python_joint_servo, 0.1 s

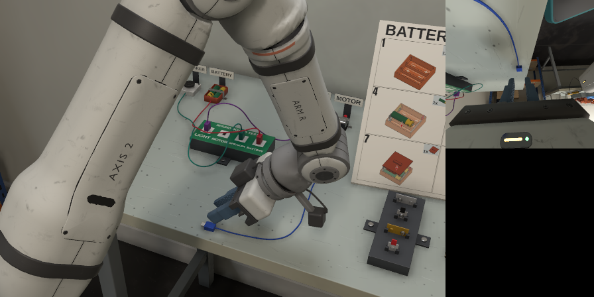R joints 52 32 122 43 61 -156, 385 -197 50, 24 66 -71, -94 34 -1, 22. Torso joints 435. Camera -281 -212 680, 80 1 -60, 0 -100 -1
arm.servo_j([0.905, 0.554, 2.137, 0.751, 1.073, -2.720])
arm.gripper.move(0.022)
torso.move(0.435)

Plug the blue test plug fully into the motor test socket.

arm.servo_j([0.905, 0.559, 2.135, 0.751, 1.075, -2.725])
